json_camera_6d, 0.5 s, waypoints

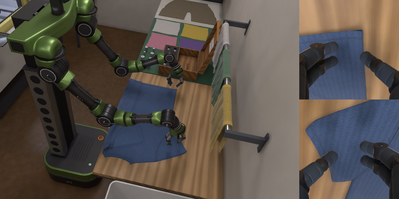R 145 249 1508, -9 70 71, -99 4 -16, 32, tips 0 -25 146, 12 24 147, -12 24 147. L 179 -111 1866, -9 70 71, 91 35 -23, 31, tips 0 25 145, 12 -24 147, -12 -23 146. Base. Camera 2128, 9 -70 -71
{"right": {"position": [0.145, 0.249, 1.508], "rotation": [0.143, 0.718, -0.682, -0.986, 0.041, -0.164], "gripper": 0.032, "thumb": [0.000, -0.025, 0.146], "index": [0.012, 0.024, 0.147], "middle": [-0.012, 0.024, 0.147]}, "left": {"position": [0.179, -0.111, 1.866], "rotation": [0.404, -0.625, 0.668, 0.910, 0.347, -0.225], "gripper": 0.031, "thumb": [0.000, 0.025, 0.145], "index": [0.012, -0.024, 0.147], "middle": [-0.012, -0.023, 0.146]}, "base": [0.000, 0.000, 0.000]}

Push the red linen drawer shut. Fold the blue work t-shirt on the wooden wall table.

{"right": {"position": [0.183, 0.270, 1.513], "rotation": [0.098, 0.718, -0.689, -0.991, 0.010, -0.130], "gripper": 0.032, "thumb": [0.000, -0.025, 0.145], "index": [0.012, 0.024, 0.147], "middle": [-0.012, 0.024, 0.147]}, "left": {"position": [0.177, -0.098, 1.876], "rotation": [0.367, -0.644, 0.671, 0.926, 0.321, -0.199], "gripper": 0.031, "thumb": [0.000, 0.024, 0.145], "index": [0.012, -0.023, 0.146], "middle": [-0.012, -0.023, 0.146]}, "base": [0.000, 0.000, 0.000]}
